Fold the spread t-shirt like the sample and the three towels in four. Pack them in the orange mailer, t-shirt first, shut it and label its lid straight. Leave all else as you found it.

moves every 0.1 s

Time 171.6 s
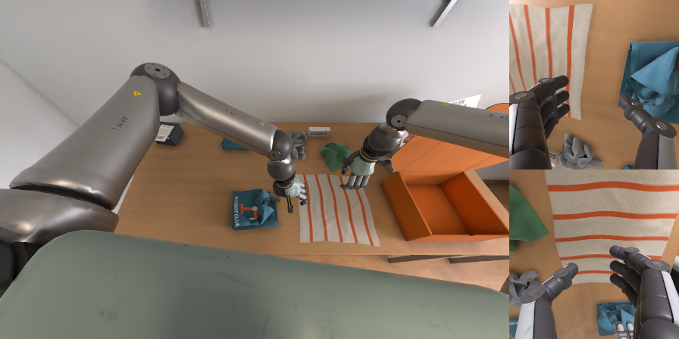C557 R593647334500600500500500400045t500468645i523530647m500530647r477530647e630545279 L534653315527596500404527501071t500545645i523456647m500456647r477456647e449550331 E507557

L481486500502511504500t500501500i500499500m500499500r500499500
L478489501502512505500
L474490502502512505500t500499500i500501500m500501500r500501500
L471491501502513505500t500497500r500502500
L469492503503513504500t500499500r500501500e484483499
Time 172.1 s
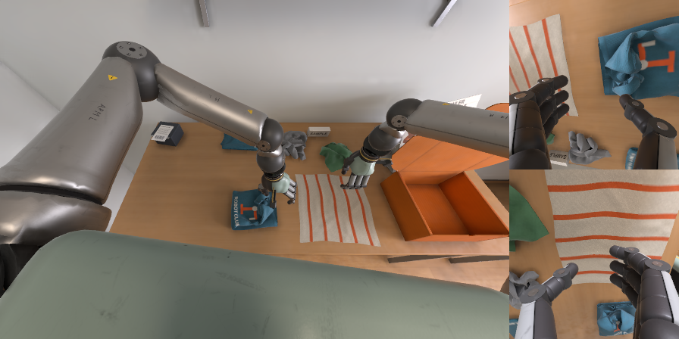C557 R593647334499600500500500400045t500468645i523530647m500530647r477530647e630545279 L522648316520598499404519521073t500546645i523456647m500456647r477456647e442542331 E507557

L467493503502512504500t500498500r500501500
L465494503502512505500t500495500i500503500m500503500r500503500
L465496503502512505500t500498500i500502500m500502500r500502500
L467497502502510504500t500497500r500502500
L474498502501507503500t500501500i500501500m500501500
